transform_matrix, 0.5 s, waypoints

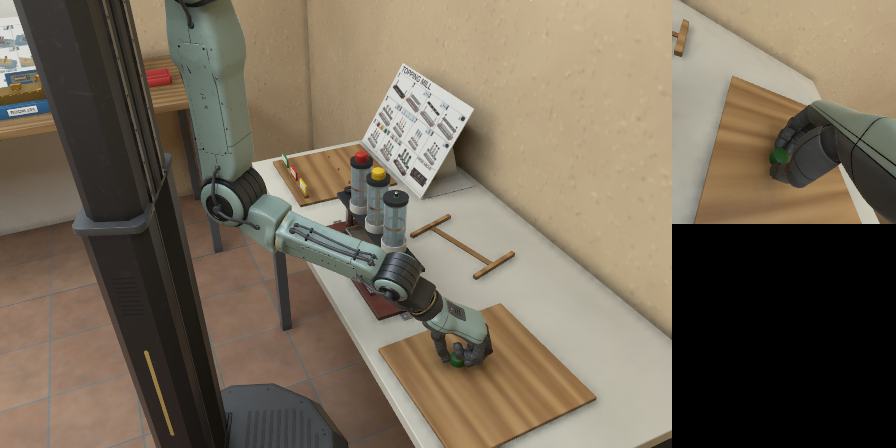R 502 -142 31, 5 0 -100, 99 -11 5, 25, tips 20 33 149, 31 77 151, 8 77 151, -13 49 79. Base. Camera 232 -888 898, 3 82 -58, 100 -5 -2
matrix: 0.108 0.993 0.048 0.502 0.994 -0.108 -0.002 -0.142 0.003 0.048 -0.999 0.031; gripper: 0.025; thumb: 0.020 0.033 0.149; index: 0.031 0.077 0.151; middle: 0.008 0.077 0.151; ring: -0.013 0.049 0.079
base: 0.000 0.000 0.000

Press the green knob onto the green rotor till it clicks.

matrix: 0.107 0.993 0.049 0.501 0.994 -0.107 -0.004 -0.141 0.001 0.049 -0.999 0.050; gripper: 0.009; thumb: 0.021 0.048 0.145; index: 0.030 0.070 0.148; middle: 0.007 0.072 0.147; ring: -0.013 0.049 0.074
